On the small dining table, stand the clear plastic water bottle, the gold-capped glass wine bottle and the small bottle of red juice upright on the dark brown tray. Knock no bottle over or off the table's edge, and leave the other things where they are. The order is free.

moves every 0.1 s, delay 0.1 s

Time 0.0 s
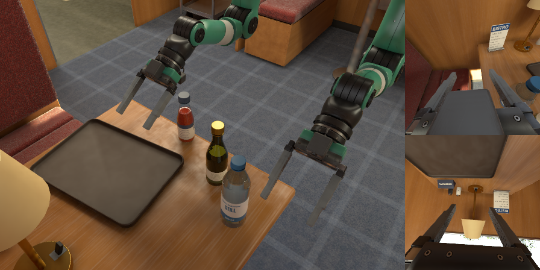C544 R459628392448554434578500438080e527608479 L537628330448554434422500562080e606608418

hold
R505503506
R512509515
R521516526
R527521534
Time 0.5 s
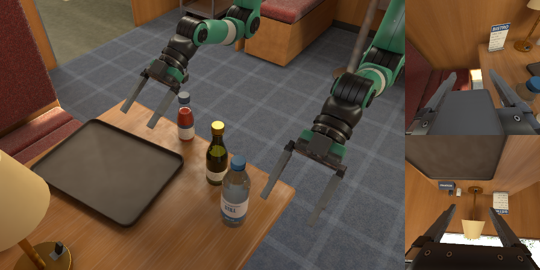C544 R462631397448554434578500438080e531610484 L537628330448554434422500562080e606608418

R531524540
R533525543
R534525544
R534525543
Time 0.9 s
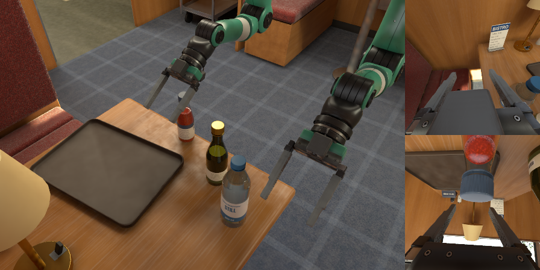C544 R475640413448554434579500438080e545612501 L537628330448554434422500562080e606608417

R534526543
R534526543
R533524542500501500500
R530523539
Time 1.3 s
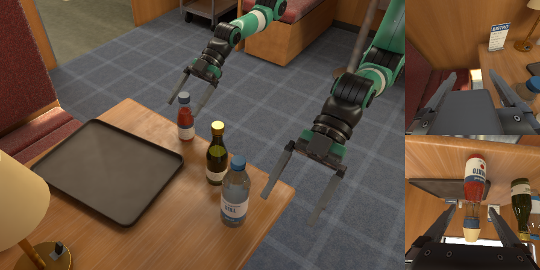C544 R487649429448554434578500438080e558609517 L537628330448554434422500562080e606608417

R525519532
R519515525
R512509515
R506504507
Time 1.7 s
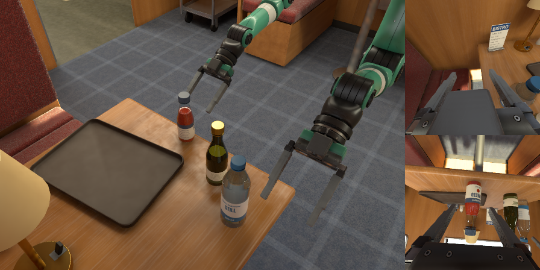C544 R495655440447554434578500437080e565604526 L537628330448554434422500562080e606608418

hold
hold
R499501498
R493505492
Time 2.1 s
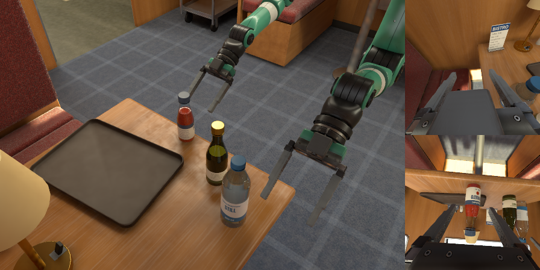C544 R495655440447554434578500437080e565604526 L537628330448554434422500562080e606608418

R487510484500500500494
R480515475
R476518470
R476517471500500500494
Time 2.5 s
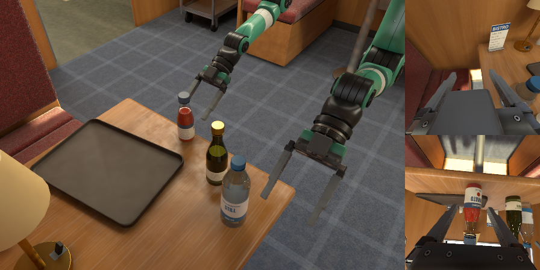C544 R489661432447553434578500437074e558608518 L537628330448554434422500562080e606608418

R480514476
R486509484501500500494
R492506490
R496503495500500500494
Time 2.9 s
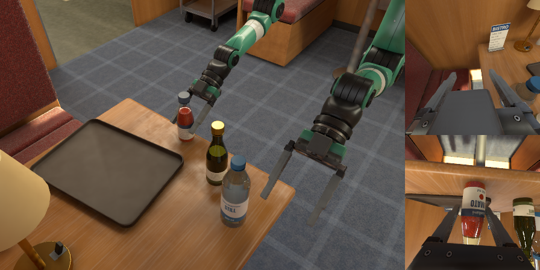C544 R483665424447554434578500437062e552611510 L537628330448554434422500562080e606608418

hold
R500500500500500500494
hold
R500500501500500500494
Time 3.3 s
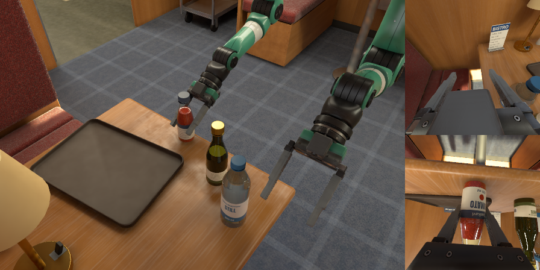C544 R483665424447554434578500437050e551611510 L537628330448554434422500562080e606608418

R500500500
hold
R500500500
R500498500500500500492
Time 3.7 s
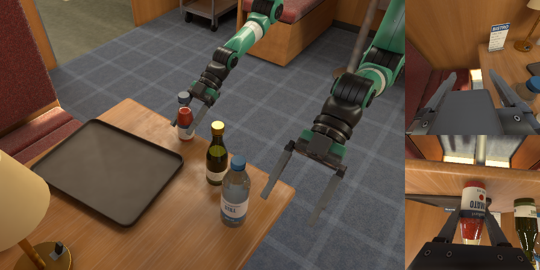C544 R483665424447554434578500437050e551611510 L537628330448554434422500562080e606608418

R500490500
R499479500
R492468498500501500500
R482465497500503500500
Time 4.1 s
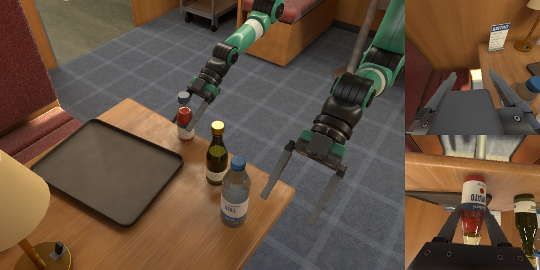C544 R482659424447554435578500437050e552611510 L537628330448554434422500562080e606608418

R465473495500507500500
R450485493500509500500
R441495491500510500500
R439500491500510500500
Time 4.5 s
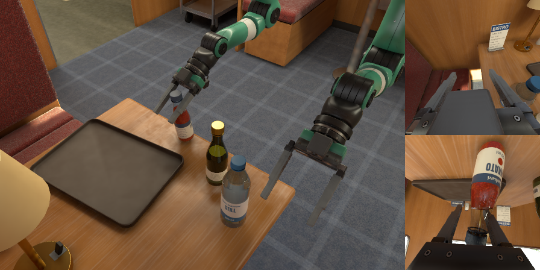C544 R466651421441554440571500430051e545612501 L537628330448554434422500562080e606608418

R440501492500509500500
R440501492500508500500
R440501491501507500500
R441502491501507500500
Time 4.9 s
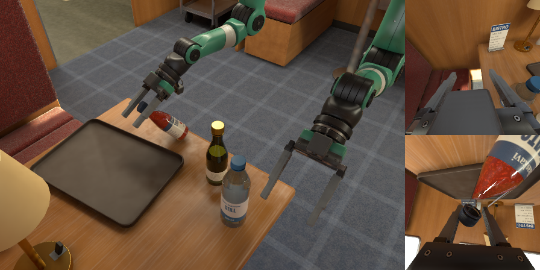C544 R443652417435554446564499423042e530611489 L537628330448554434422500562080e606608418

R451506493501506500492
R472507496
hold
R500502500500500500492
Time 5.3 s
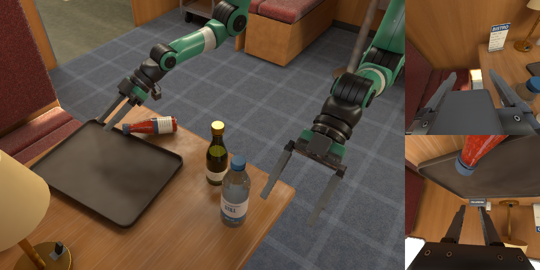C544 R430653415432554450560500420034e520607482 L537628330448554434422500562080e606608418

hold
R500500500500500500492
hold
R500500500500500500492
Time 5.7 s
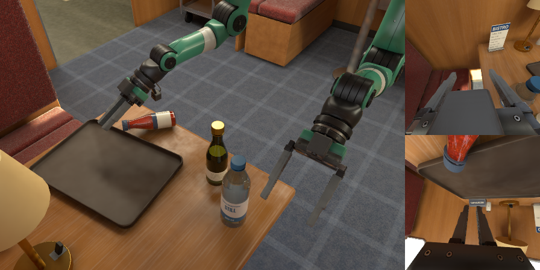C544 R430653415432554450560500420018e520607482 L537628330448554434422500562080e606608418

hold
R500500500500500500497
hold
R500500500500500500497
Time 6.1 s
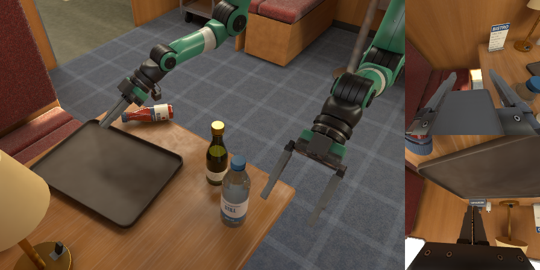C544 R430653415432554450560500420002e520607482 L537628330448554434422500562080e606608418

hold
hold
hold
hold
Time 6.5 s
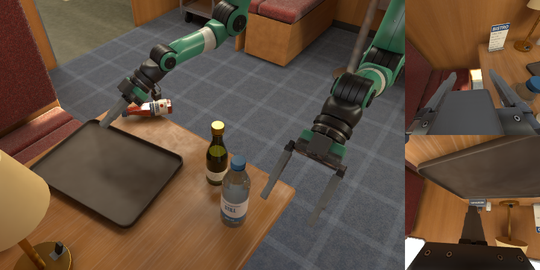C544 R430653415432554450560500420000e520607482 L537628330448554434422500562080e606608418

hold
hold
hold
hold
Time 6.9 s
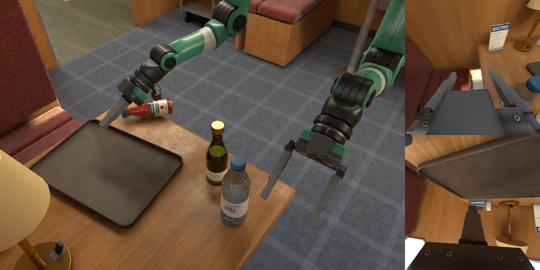C544 R430653415432554450560500420000e520607482 L537628330448554434422500562080e606608418

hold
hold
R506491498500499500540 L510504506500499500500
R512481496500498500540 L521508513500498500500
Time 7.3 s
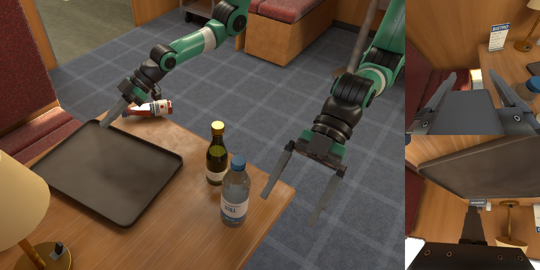C544 R431652415433554449560500420000e520607482 L538628331448554434421500562080e606609418

R523472494500496500540 L535513521500497500500
R531469493499495501540 L542515524500496500500
R540471493498493502540 L547516527500495500500
R545477493497492503540 L548517528500494500500
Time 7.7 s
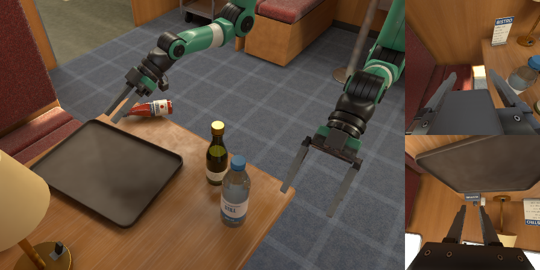C544 R442642413435553445565500424045e528610486 L552633340451554431418500558080e617612431

R545482493497492503535 L549517528500493500500
R542486494497492503500 L549517528500493500500
R534489495497494503500 L549517528500493500500
R525493497498495502500 L548518528500492500500
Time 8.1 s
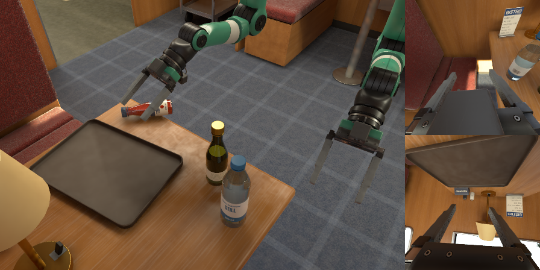C544 R457636411439548437572500430080e537612493 L571640351457554428414500551080e627611448

R514496498 L548517527499490500500
L548517527499490500500
L546516526500489500500
R500500500 L543515523500489500500
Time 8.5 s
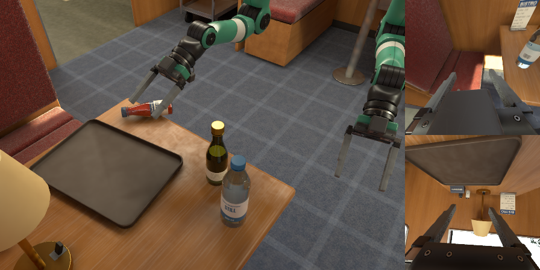C544 R461635410440547435573500432080e539612495 L589646361467554422408500539080e633606465

L534512518500491499500
L526509513500493499500
L515505507
L507502503500498500500
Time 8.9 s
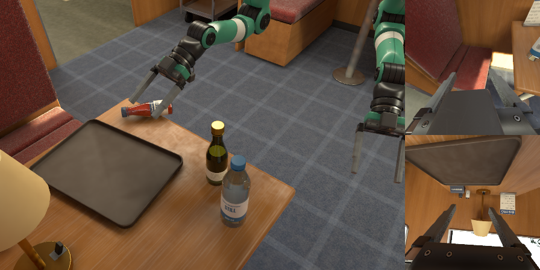C544 R461635410440547435573500432080e539612495 L599650367475554420405500530080e633602473

hold
hold
hold
B500498500
B502491500
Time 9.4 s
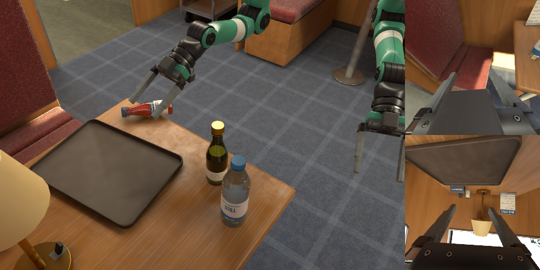C544 R461635410440547435573500432080e539612495 L600650367475554420405500530080e632602474

B504481500
B506470500
B508461500
B510452500
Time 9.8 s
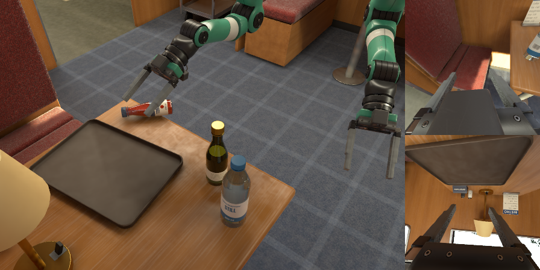C544 R453635415440547435573500432080e528612500 L591650372475554420405500530080e622602479

L499500500 B511446500
B512440500
B512437500
B513434501
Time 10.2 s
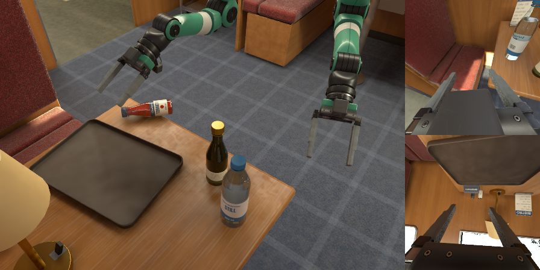C544 R430635426440547435573500432080e505612512 L569650383475554420405500530080e599602491

B513433501
B513434500
B513437500
B512441500
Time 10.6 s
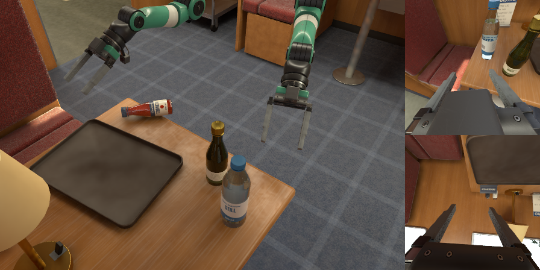C544 R404635439440547435573500432080e479612525 L543650396475554420405500530080e573602504

B511446500
B510453500
B508461500
R501500499 B506470500
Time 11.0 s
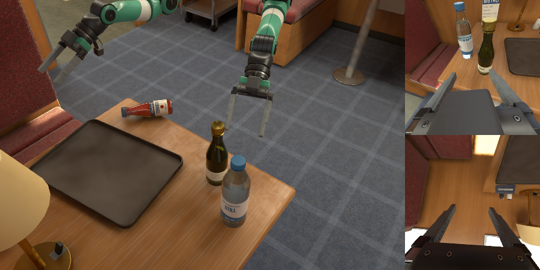C544 R383635449440547435573500432080e460612535 L522650406475554420404500530080e553602514

B504479500
B502490500
hold
hold
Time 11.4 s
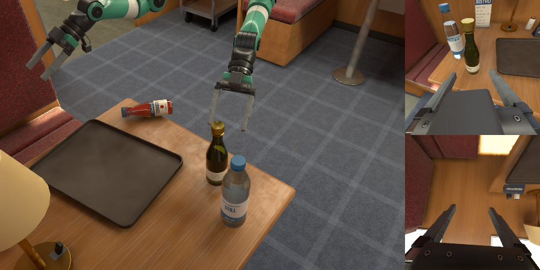C544 R376635453440547435573500432080e455612537 L515650410475554419404500530080e548602516

hold
hold
hold
R499499500
R497497500500500502500
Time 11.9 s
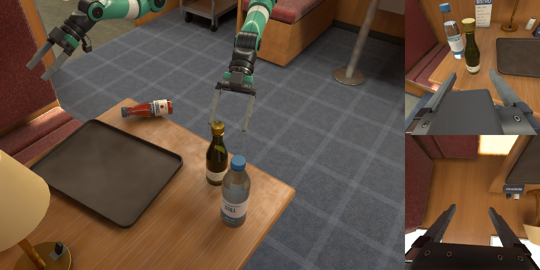C544 R377635453440547435573500432080e455612537 L516650410475554419404500530080e549602516

R493491499499501506500
R488485498499502511500
R484478497498502515500
R481471495498502519500
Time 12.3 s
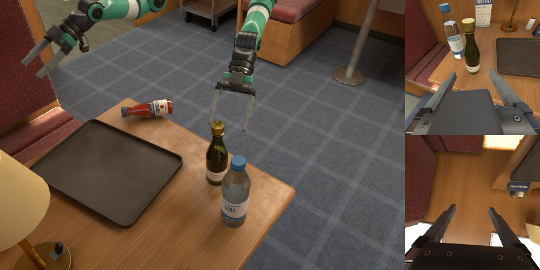C544 R373630452434539436572508431080e454612537 L515650410475554419405500530080e548602516

R481465494497502522500
R482459492496502525500
R486456490495500527500
R491454486495497528500
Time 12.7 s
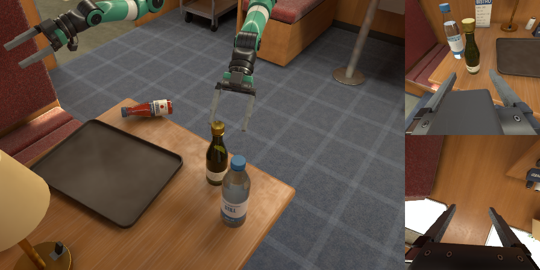C544 R366615449424513436565526429080e453612535 L515650410475554419405500530080e548602516

R500455481497493528500
R510459474498489529500
R523466467500484528500
R537476458503478528500
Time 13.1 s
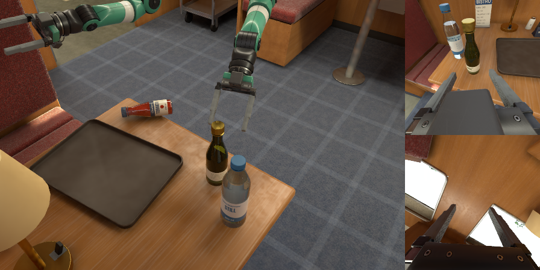C544 R369599440434484426561547436080e450611531 L515650410475554419404500530080e548602516

R556488447507471527500
R576504438513463525500
R593519438517457523500
R603536446522454521500
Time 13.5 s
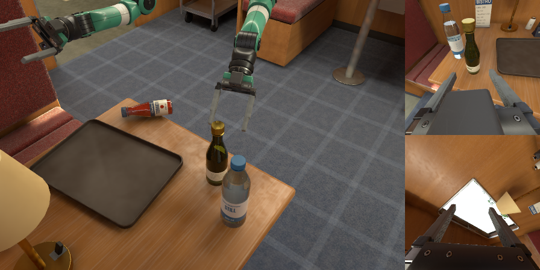C544 R395598419478480404561574471080e446610526 L515650410475554419404500530080e548602516

R605551462526453519500
R599564481530454516500
R588573501534457514500
R573576519538461512500
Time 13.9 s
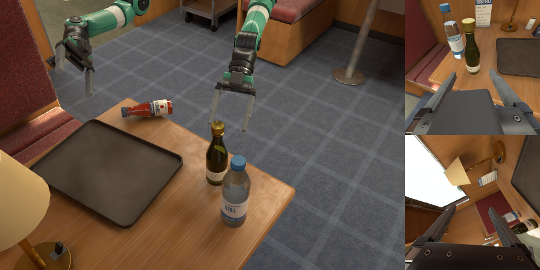C544 R432621410536517408542585532080e442607517 L515650410475554419404500530080e548602516

R558573535540466511500
R541565546540470510500
R527555553540475510500
R515544556538479510500
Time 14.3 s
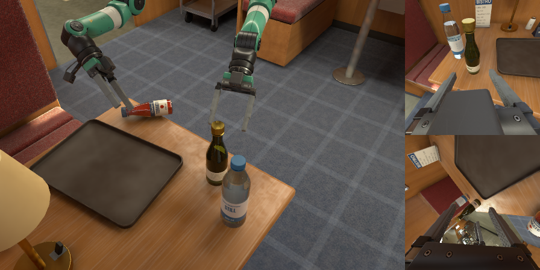C544 R450646425560561449508559580080e440603509 L515650410475554419404500530080e548602516

R506532555536483510500
R499522551532487509500
R496513544528490508500
R495507537523492507500
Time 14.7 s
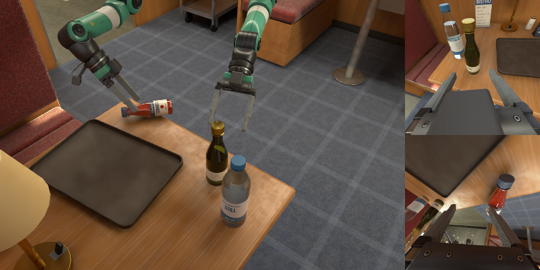C544 R450656445557581491487520597080e440600504 L515650410475554419404500530080e548602516

R495503528518494506500
R496501519513497504500
R497500511508498502500
hold
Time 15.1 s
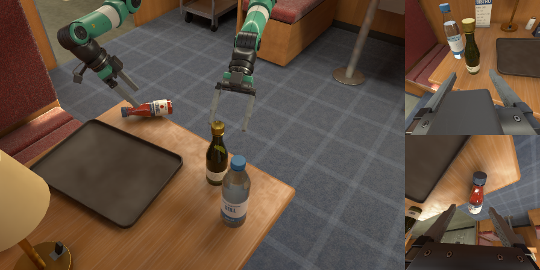C544 R449657453552585509481501598080e440598501 L515650410475554419404500530080e548602516

hold
hold
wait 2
R504506501
R508512503
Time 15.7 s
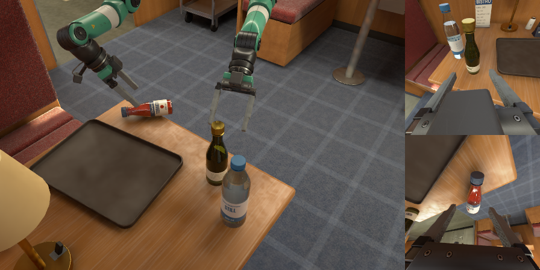C544 R449657453552585510481500598080e440598500 L515650410475554419404500530080e548602516

R514520504
R516524505
R518528505
R517528505
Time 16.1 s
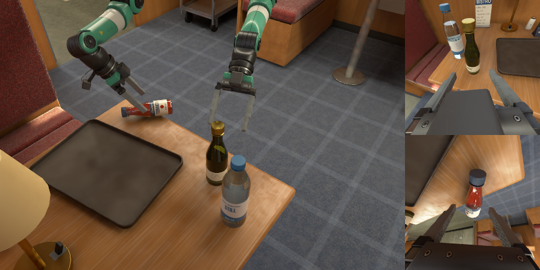C544 R454666455552585511481500598080e443600502 L515650410475554419404500530080e548602516

R516525503
R513522502
R510516502
R507511501
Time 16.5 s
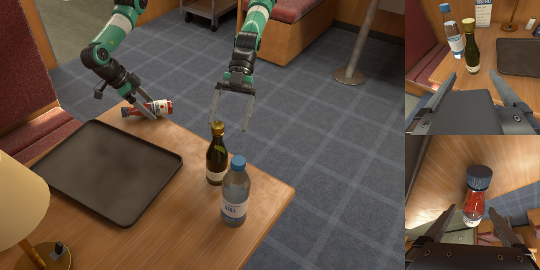C544 R460674456552585511481500598080e445600502 L516650410475554419404500530080e548602516

hold
R501502500
hold
R500500500500500500460
R500500500500500500460
